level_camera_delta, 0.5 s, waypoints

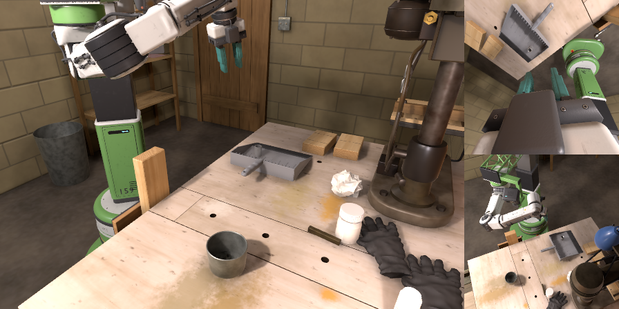R -3 176 917, 13 97 21, -89 21 -42, 38. Camera 546, 0 46 89, 100 0 0

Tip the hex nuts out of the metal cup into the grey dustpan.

R510573395473492491499
